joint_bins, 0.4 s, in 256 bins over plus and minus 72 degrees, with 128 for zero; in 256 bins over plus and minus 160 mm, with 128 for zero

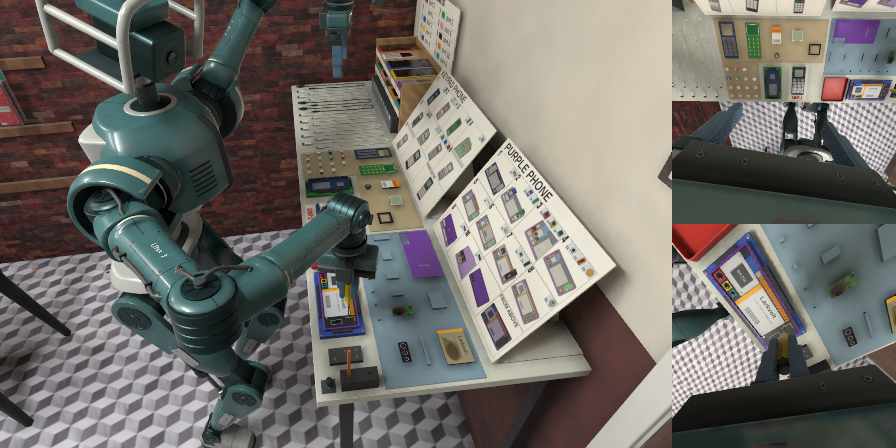R joints 98 46 -101 108 -87 83 158, 439 -183 97, 0 0 -100, 99 -10 0, 13. L joints 155 46 -123 94 -47 106 -139, 382 263 400, 0 0 -100, 0 -100 0, 110. Torso joints 389. Base. Camera 488 -760 776, -9 75 -65, 99 11 -2

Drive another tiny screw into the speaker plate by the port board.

128 128 128 128 129 129 46 0 128 128 128 128 128 128 128 255 127 128 128 128
